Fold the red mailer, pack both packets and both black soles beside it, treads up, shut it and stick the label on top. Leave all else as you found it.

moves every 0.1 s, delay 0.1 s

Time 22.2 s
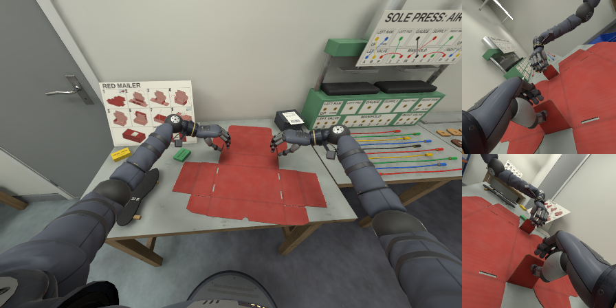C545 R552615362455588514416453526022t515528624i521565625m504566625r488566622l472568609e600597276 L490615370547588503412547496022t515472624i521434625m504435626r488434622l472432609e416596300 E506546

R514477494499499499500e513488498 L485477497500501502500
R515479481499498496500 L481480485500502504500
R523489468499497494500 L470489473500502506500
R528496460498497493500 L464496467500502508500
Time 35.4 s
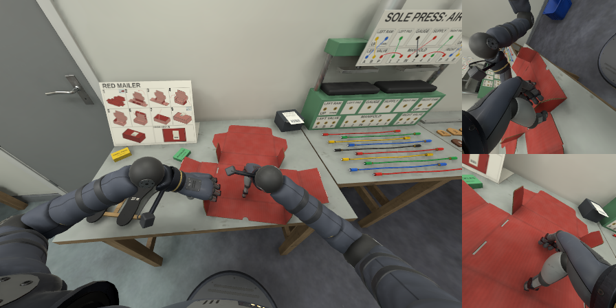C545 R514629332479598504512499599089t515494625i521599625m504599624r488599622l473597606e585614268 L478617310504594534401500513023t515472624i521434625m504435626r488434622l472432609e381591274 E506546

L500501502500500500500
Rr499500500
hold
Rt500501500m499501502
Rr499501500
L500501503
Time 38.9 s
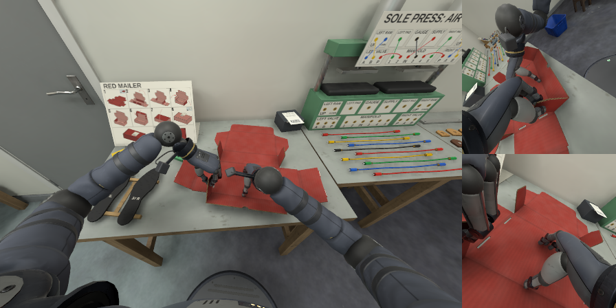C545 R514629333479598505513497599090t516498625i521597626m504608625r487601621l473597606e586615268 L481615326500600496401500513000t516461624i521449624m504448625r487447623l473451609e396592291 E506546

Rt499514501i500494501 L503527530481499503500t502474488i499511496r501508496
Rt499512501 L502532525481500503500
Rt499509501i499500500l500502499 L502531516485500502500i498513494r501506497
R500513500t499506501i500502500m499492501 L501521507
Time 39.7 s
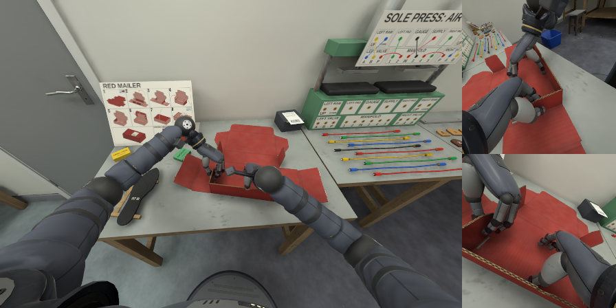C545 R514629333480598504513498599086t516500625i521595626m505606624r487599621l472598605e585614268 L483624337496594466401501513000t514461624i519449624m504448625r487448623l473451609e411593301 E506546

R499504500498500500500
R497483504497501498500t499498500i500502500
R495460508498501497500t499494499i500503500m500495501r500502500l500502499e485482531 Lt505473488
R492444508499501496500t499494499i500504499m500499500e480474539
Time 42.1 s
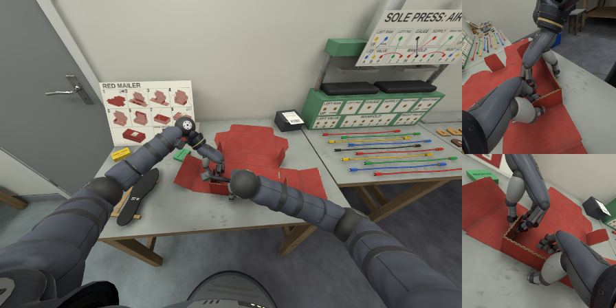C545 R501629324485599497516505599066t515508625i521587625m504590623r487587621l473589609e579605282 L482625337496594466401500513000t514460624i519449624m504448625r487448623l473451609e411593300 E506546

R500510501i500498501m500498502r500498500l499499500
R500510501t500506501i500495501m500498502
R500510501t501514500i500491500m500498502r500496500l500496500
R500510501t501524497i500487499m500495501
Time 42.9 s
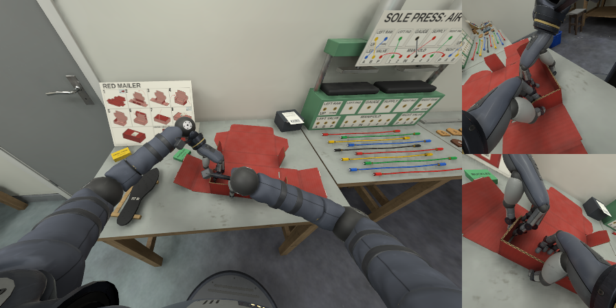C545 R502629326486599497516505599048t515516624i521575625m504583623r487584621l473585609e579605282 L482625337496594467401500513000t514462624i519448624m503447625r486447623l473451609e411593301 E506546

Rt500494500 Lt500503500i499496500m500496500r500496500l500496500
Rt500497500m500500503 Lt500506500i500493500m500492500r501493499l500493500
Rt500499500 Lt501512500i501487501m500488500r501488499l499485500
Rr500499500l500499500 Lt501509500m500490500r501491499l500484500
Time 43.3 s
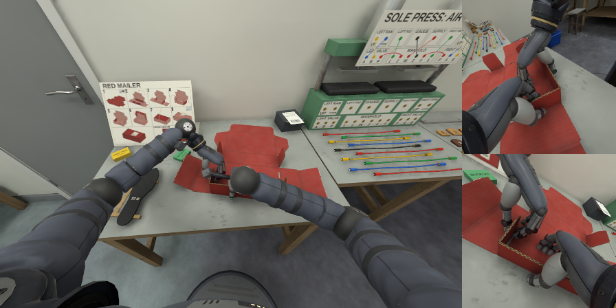C545 R502629326486599497516505599060t515507624i521582625m504582624r487582622l473585609e579605282 L482626336495594466401500513010t514467624i519442625m503441625r487441622l473445609e411593300 E506546

Rt500507500i500497500m500499501r500494500l500494500 Lt501505500i502493500r500492500l500489500
Rt501512500i500495500m500498501 Li501498500l500494500
Rt501515500i500494500 Li501499500r500498500l500498500
Rt500508500i500497500
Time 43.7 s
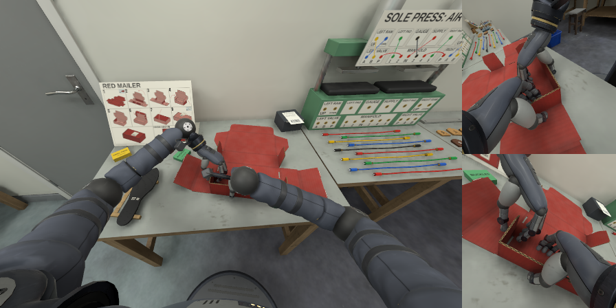C545 R502629326486599497516505599051t515514624i521578625m504582624r487579622l473579609e579605282 L482626336495594466401500513026t515474624i521433625m503433625r487432622l472430609e411593300 E506546

Ri500498500m500496501r500494500l500497500 L500495501t500501500i500499500m501499500r500499500l500499500
Rt500503500m500496501 L500482501i500499500
Rt500501500i500501500 L500470502t500502500i500498500m500498500l500498500
Rt500501500m500497502l500499500 L500466504r500499500
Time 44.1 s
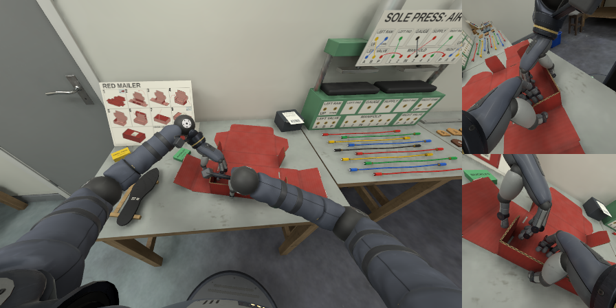C545 R502629326485599497516505599049t515515624i521575625m504582624r488575622l473577609e579605282 L482621336496594467401500513028t515475624i521432625m504432625r487431622l472429609e411592300 E506546

Rt500501500i500502500 L501470512502500500500m500498500r500499500l500498500
Rt500500499 L503482528507500499500i500499500r500499500
L504493541510501499500t500501500i500499500r500499500e515484515
Ri500501500 L504500546511502499500e518484515
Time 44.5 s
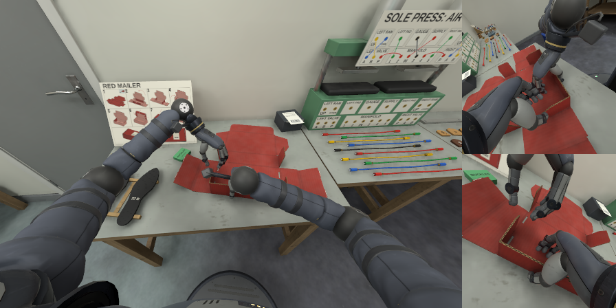C545 R502629326485599497516505599051t515513624i521577625m504582624r487574622l473576609e579605282 L483610344497596473401500513031t515476624i521430625m504430625r487430622l472427609e413587305 E506546

Rt500500501 L504502547512502498500t500501500i500499500m500499500r500499500l500499500e520486514
L504504546512501498500e521488512
L505507543511501499500t500499500i500501500m500501500r500501500l500501500e522488511
L505514536508501499500t501494499i500504499m500503499
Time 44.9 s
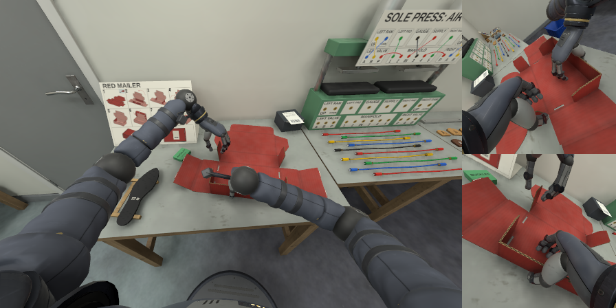C545 R502629326485599497516505599053t515512624i521578625m504582624r488574622l473576609e579605282 L485611364499599489401500515033t515477624i521429625m504429625r487429622l472427609e422580311 E506546

L505520530505500500500t500500501i500501500m500501500r500503500l500503500
L504524524502500500500t501493499i500504499m500502499
L503522518t500501500i500500501m500501500
L502513509t500496499i500502500
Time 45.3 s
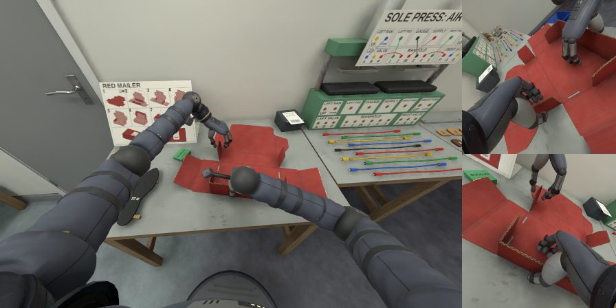C545 R502629326485599497516505599053t515512625i521578625m504582624r487573622l473576609e579605282 L487619376499600494401500516025t515472624i521433625m504432625r487432622l472429609e432576315 E506546

Lt499502501i500500501
L500501501t500496500i500502500
Lt500502501i500499500
Lt500501500i500501500r500503500l500503500
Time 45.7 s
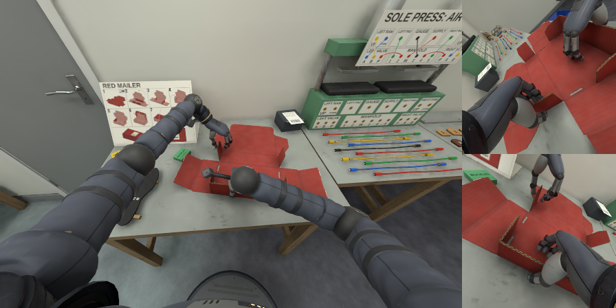C545 R502629326485599497516505599053t515512625i521578625m504582624r487573622l473576609e579605282 L488620377499600495401500516023t515471624i521434626m504432625r487432622l472430609e436576315 E506546

Lt500496499i500504499m500501500
L499501501t500497500i500505500m500504500r500504500l500505500
Li500503500
Lt500498500i500504500m500504500r500506500l500506500
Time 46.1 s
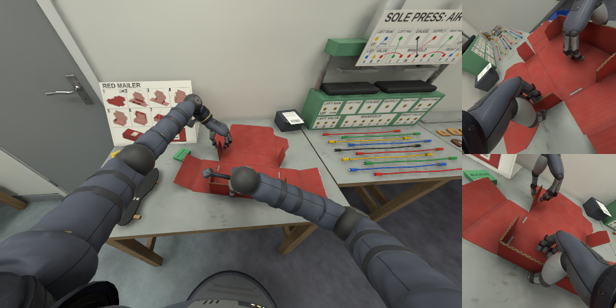C545 R502629326485599497516505599053t515512625i521578625m504581624r488573622l473576609e579605282 L488621377499600495401500516018t515469624i521437625m504434625r487436622l472434610e435576315 E506546

Lt500497500i500505500m500504500r500506500l500506500
L500501501500499500500t500497500m500504500r500506500l500506500
Lt500497500i500505500m500504500r500506500l501506500
Lt500497500i500505500m500504500r500506500l501506500
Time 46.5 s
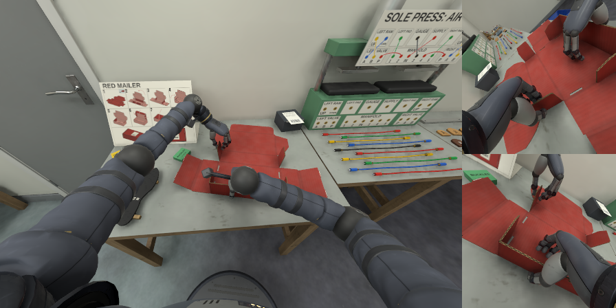C545 R502629326485599497516505599053t515512625i521578625m504581624r488573622l473576609e579605282 L488621377499600495401500515011t515466624i521442625m504439625r487442622l472441610e435576315 E506546

Lt500496500i500505500m500504500r500506499l500505500
Li500505500m500504500
Lt500496500m500505500r500502500
Lt500501500i500501499m500505500
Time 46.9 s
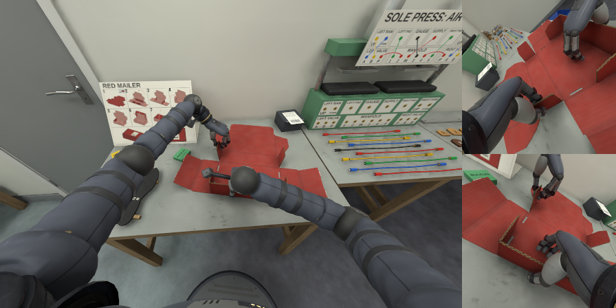C545 R502629326485599497516505599053t515512625i521578625m504581624r488573622l473576609e579605282 L488621377499600495401500515002t515463624i521447626m504444625r487449621l472447610e435576315 E506546

Lt500499500i500502499m500502500r500501500l500501500
Lt501487496i499508497m500501499r500503500l500504500
Lt502474489i499514495m500503497
Lt504467483i498519491m500507495
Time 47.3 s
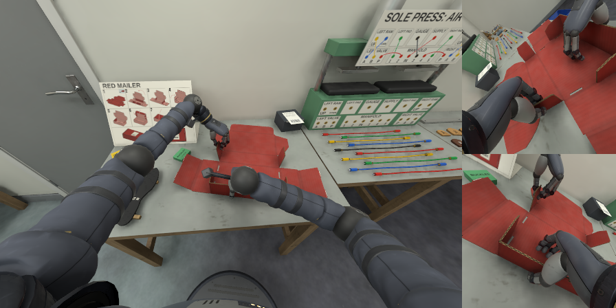C545 R502629326485599497516505599053t515512625i521578625m504581624r488573622l473576609e579605282 L488621377499600495401500515000t515462624i521448626m504447625r487451622l472449610e435576315 E506546

Lt504470485
L499499498502500500500i497521490m501508496r500501500
L500494491508500499500
L500491484513500498500
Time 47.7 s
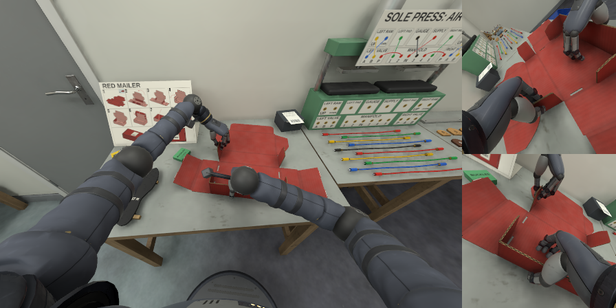C545 R501629326485599497516505599053t515512625i521578625m504581624r488573622l473576609e579605282 L488620376499600498401500515000t516460624i522448626m504447624r487452622l472451610e433577314 E506546

L498492480516501498500
L498494480517501497500
L499496481518500497500
L499498482517500497500e467512478
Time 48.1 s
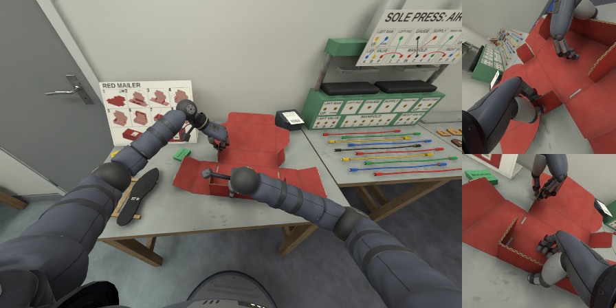C545 R501629326485599497516506599053t515511625i521578625m504578623r488572621l473576609e579605282 L487617370503597522401499515000t515459623i521448626m505447624r487453622l472451610e418586307 E506546

L498502482517501497500
L498505482517501497500
L498508482516501497500
L498511483516501498500
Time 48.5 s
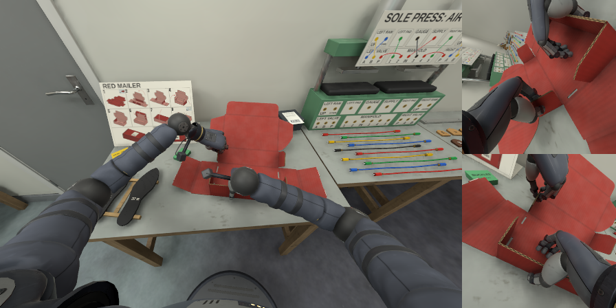C545 R501629326485599497516505599053t515510625i521578625m504578624r488572621l473576609e579605282 L487616365507587548401500515000t515459623i521448626m505447624r487453622l472451610e405591298 E506546

L498514483516500498500
L498517484515500498500t505470485i498520491
L497520485515501498500
L497522486515501499500
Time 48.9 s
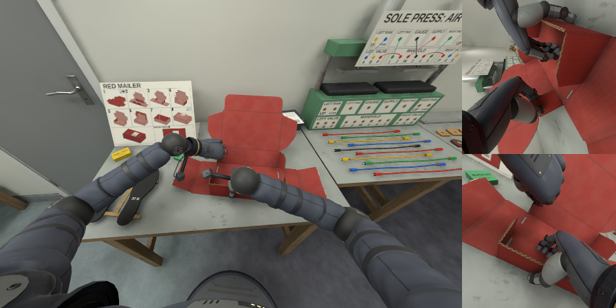C545 R501629326485599497516505599053t515511625i521578625m504579624r488573621l473576609e579605283 L486617360511571570401501515000t515459623i521447626m505447624r487453622l472451610e396596288 E506546

L497526487514500499500
L498529489513500499500
L499533490513500499500
L499535493512500500500
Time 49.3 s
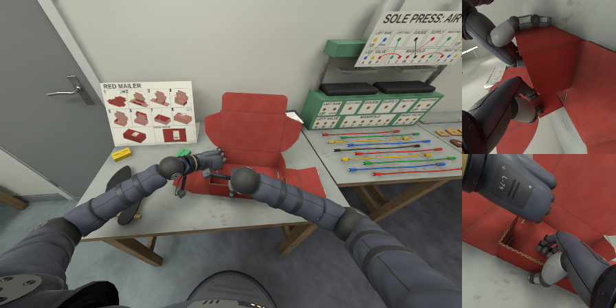C545 R501629327485599497515505599052t515512625i521578625m504580624r488573622l473576609e579605283 L486618356515548587401501516000t514458623i521447626m505446624r487453622l472451610e391602277 E506546

L498533497505499501500
hold
hold
hold
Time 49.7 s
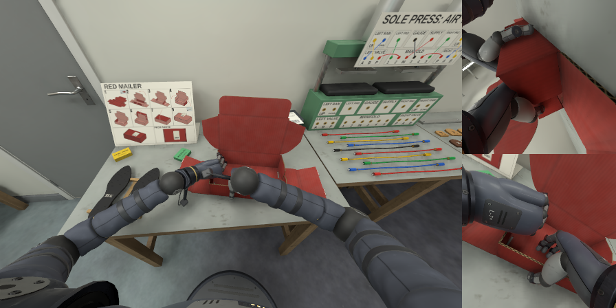C545 R501629327485599497516505599053t515512625i521578625m504581624r488573622l473576609e579605284 L486620354515534593401501516000t514458623i521447626m505446624r487453621l472451610e392608269 E506546

R501488501e498493507
R501466500496500500500e495485515
R503450502498498500500t500499500i500504500m500502500r500509500l500506500e495480519
R510451502500495500500m500503500r500510500l500509500e505475517
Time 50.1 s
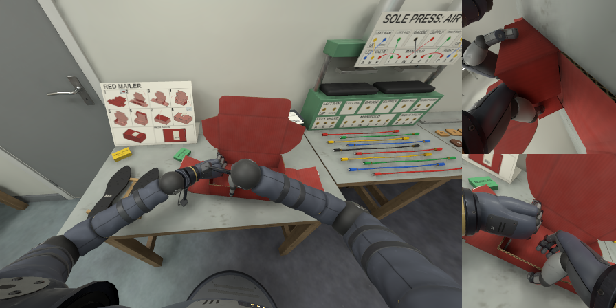C545 R502619325485599495515507599051t515513625i521578625m504579626r487574622l473576609e578602286 L486620354515535593401501516000t514458623i521447626m505446624r487453621l472451610e392608268 E506546

R530465503503487499500e535476503
R551481505505478498500t500499500i500502500m500502500l500504500e564480481
R563492506507474498500e578483462
R565496505508473498500t500499500r500501500l500501500
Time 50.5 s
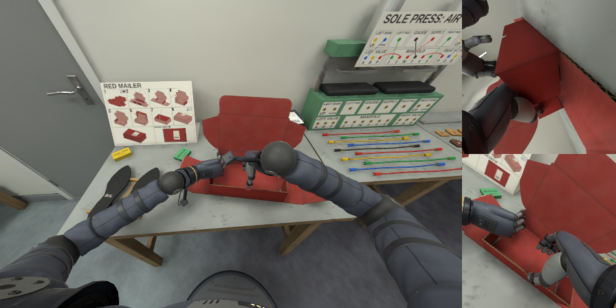C545 R517605325488599498492501600056t515511625i521582625m504583626r487583622l472585609e592593287 L486620354515535593401501516000t514458623i521447626m505446624r487453621l472451610e392609268 E506546

R565498505508472497500i500501500
R563499506508472497500i500499500r500499500l500499500
R559502508508472499500i500499500r500499500
R555504509507472501500t500501500i500498500m500498500r500498500e537466445
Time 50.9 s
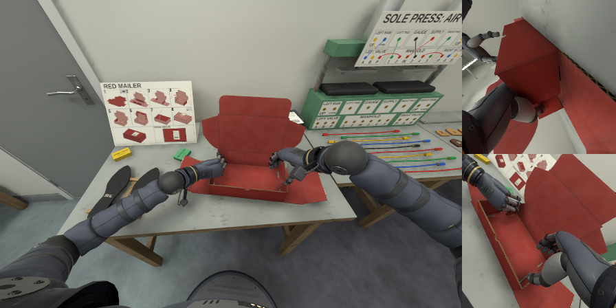C545 R544603325492599507453490587057t515511625i521583625m504583625r487583622l472585609e622583262 L486620354515535593401501516000t514458623i521447626m505446624r487453621l472451610e392608268 E506546

R549506510507474502500t500504500i500498500r500498500l500498500e525470457
R544508512507475503500t500500499i500499500m500499500r500499500l500500499
R541510514506475504500t500501500i500499500m500499500r500497500l500497500
R540511515506473505500t501510499i500494499m500496499e497513496
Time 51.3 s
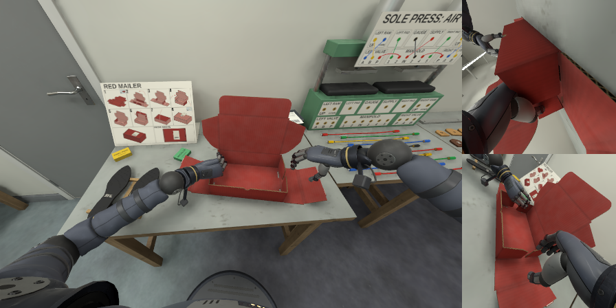C545 R565605328485598514424479561054t515512624i521581625m504581626r487582622l472584609e633572244 L486620354515535593401501516000t514458623i521447626m505446624r487453621l472451610e392608269 E506546

R540513515506472505500t500505500i500495500m500495500r500495500l500495500e492522507
R541515515506470506500t500501500i500499500m500499500e488522519
R540514515506471506500t500507499i500496500m500497500
R524509511504481504500t500499500i500500501m501500500
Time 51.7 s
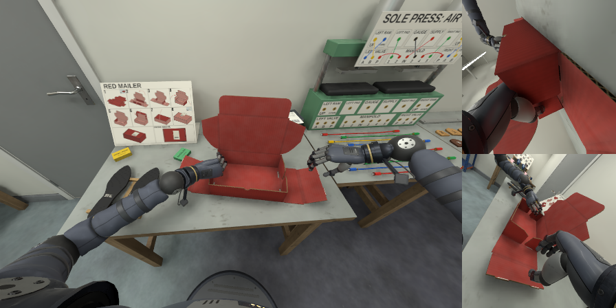C545 R582609332471594515408468524045t515517624i521577625m504578625r487577622l472578609e631578246 L486620354515535593401501516000t514458623i521447626m505446624r487453621l472451610e392608268 E506546

R507505506501492501500t500506500i500496500m500497500
Rt500497501i500501500m500499500
hold
hold
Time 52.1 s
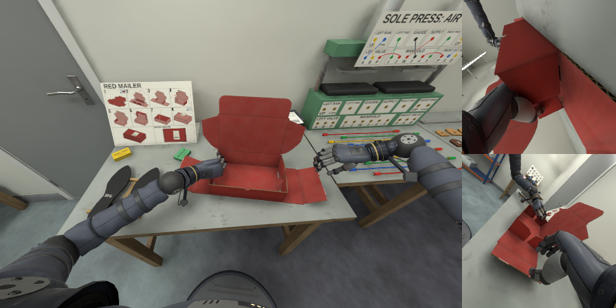C545 R587610333467593514407465512040t515520625i521574625m504576625r488576622l472578609e628581251 L486620354515535593401501515000t514458623i521447626m505446624r487453621l472451610e392608268 E506546

hold
R499504505
R499505507
R499505508
R499504507
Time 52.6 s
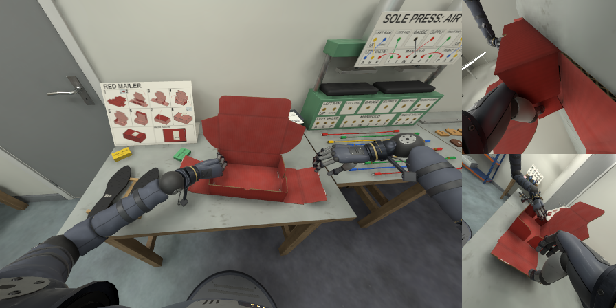C545 R586611333467593514407465512042t515518625i521576625m504576625r488576622l472578609e628581251 L486620354515535593401501515000t514458623i521447626m505446624r487453621l472451610e392608268 E506546

hold
R500503505
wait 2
R501510505
R501520505499500501500
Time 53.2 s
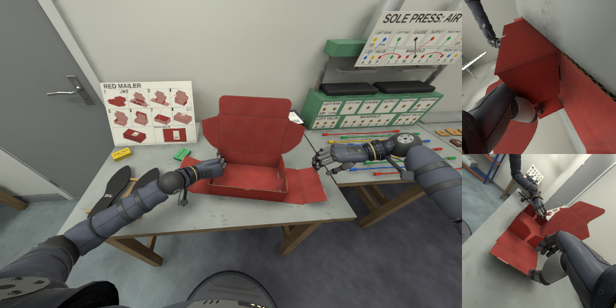C545 R586611334467593514407465512042t515518625i521576625m504576625r488576622l472578609e627581252 L486620354515535593401501515000t514458623i521447626m505446624r487453621l472451610e392608268 E506546

R501527504499500502500
R499527504500500503500
R490522506500500503500
R478514508500500504500t500499500i500501500m500501500r500501500l500501500
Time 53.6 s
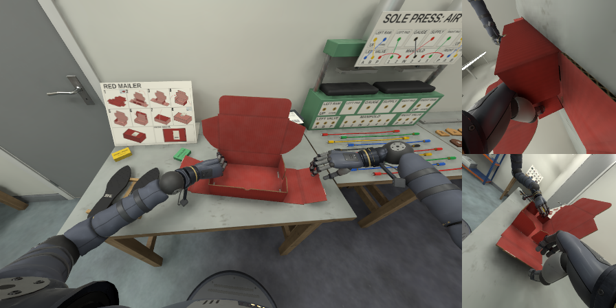C545 R586620334464592514408463512042t515518625i521576625m504576625r488576622l472578609e626585252 L486620354515535593401501515000t514458623i521447626m505446624r487453621l472451610e392608268 E506546

R475499507500500503500t500498500i500502500m500502500r500502500l500502500
R479481506500500503500i500501500m500501500r500501500l500501500
R482472506t500497499i500502500m500502500r500502500l500502500e503492503
R481471507499500503500e502491505
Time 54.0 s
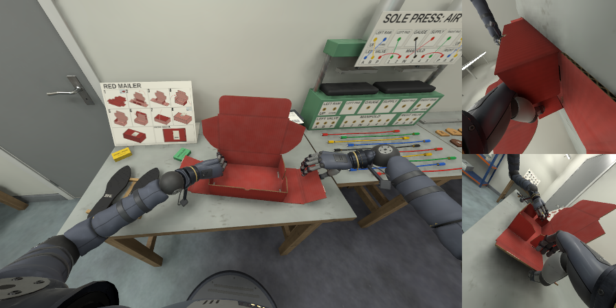C545 R577619335460591514410458511046t515516625i521577625m504577625r487578622l472580609e624588253 L486620354515535593401501515000t514458623i521447626m505446624r487453621l472451610e392608268 E506546

R478473507500500504500t500497499i500503500m500503500r500503500l500503500
R476475507500500504500t500499500
R473479508500500505500t500499500i500503500m500503500r500503500l500503500
R471481509500500507500
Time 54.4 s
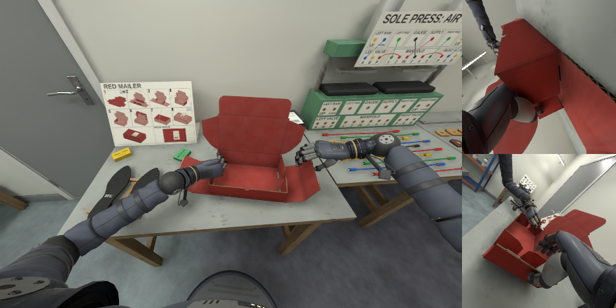C545 R568606336456589515412454511055t515510624i521580625m504580625r487580622l472582609e624585255 L486620354515535593401501515000t514458623i521447626m505446624r487453621l472451610e392608268 E506546

R468486508500500507500i500502500m500502500r500502500
R466490508500500506500t500503500
R465495509500500506500
R464500509500500506500t500504500e489509510
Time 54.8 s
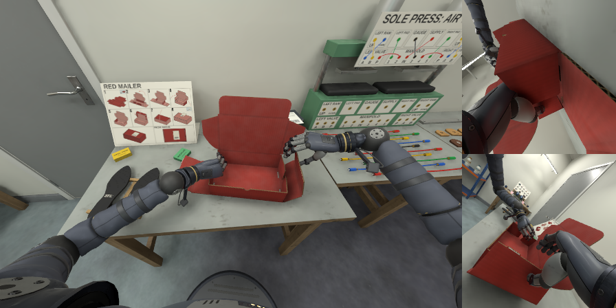C545 R555598338448584516416446511058t515509624i521582625m504582625r487583622l472584609e621588259 L486620354515535593401501515000t514458623i521447626m505446624r487453621l472451610e392608268 E506546

R464506509500500507500t500503501e488512508
R465510509501500508500t500503501
R476517508501500509500
R490523506500500508500
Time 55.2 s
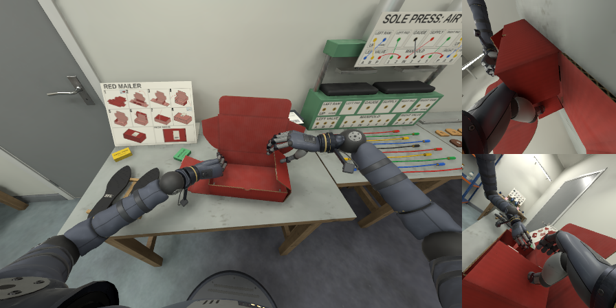C545 R539598340440578517422438510054t515513625i521582625m504582625r487583622l472584609e616593264 L486620354515535593401501515000t514458623i521447626m505446624r487453621l472451610e392608268 E506546

R500526505500501508500t501500500
R504526504500500507500
R506511504500500506500t501497500
R507488504500500504500
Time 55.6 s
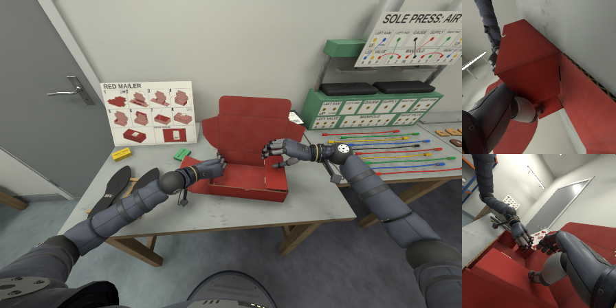C545 R537606341431571518430429509052t514515625i521582625m504582625r487583622l472584609e611601261 L486620354515535593401501515000t514458623i521447626m505446624r487453621l472451610e392608268 E506546

R519481503t501495500e512489497
R535488501t501495500e516487492
R546497500e516489487
R549501499t500496499e514490487
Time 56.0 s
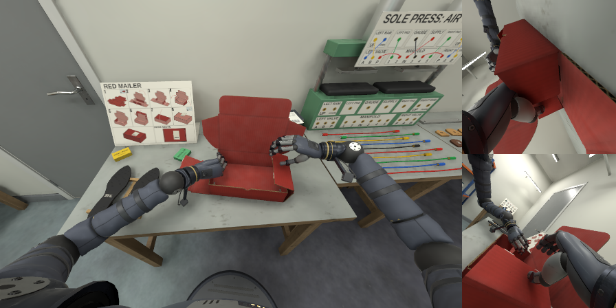C545 R545600340429568518432427508054t515513625i521582625m504582625r487583622l472584609e615598259 L486620354515535592401501516000t514458623i521447626m505446624r487453621l472451610e392608269 E506546

R548505499499500499500e513489489
R548508499499500497500
R548510499499500497500t500501500
R548510499499500497500t500502501
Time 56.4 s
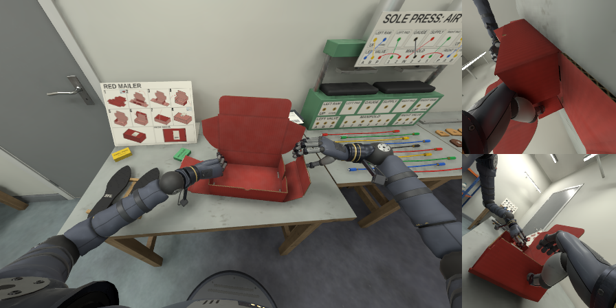C545 R566601337430569518431428509058t515509624i521582625m504582625r487583622l472584609e621593253 L486620354515535592401501516000t514458623i521447626m505446624r487453621l472451610e392608268 E506546

R534508501
R514504503
R501503505499499499500
hold
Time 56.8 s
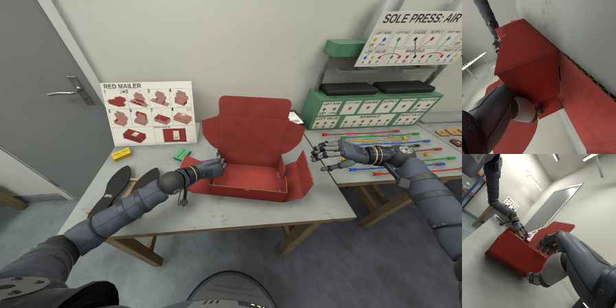C545 R580603335432571518429430509056t516511625i521582625m504582625r487583622l472584609e622591252 L486620354515535593401501515000t514458623i521447626m505446624r487453621l472451610e392608268 E506546

hold
R498514505499500497500
R497526505498500494500
R495531505498500494500e499502500
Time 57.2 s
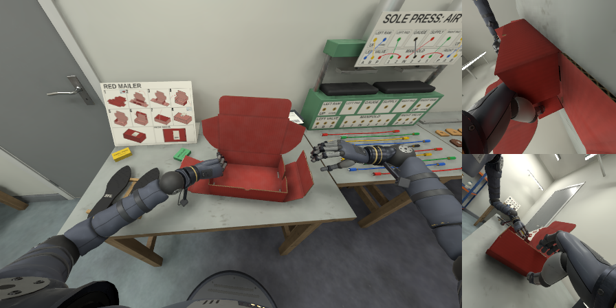C545 R580604335434573518427432509056t516511625i521582625m504582625r487583622l472584609e622591252 L486620354515535592401501516000t514458623i521447626m505446624r487453621l472451610e392608268 E506546

R493527506499500495500
R485511507500500501500
R475496507500500508500
R469491508501500511500
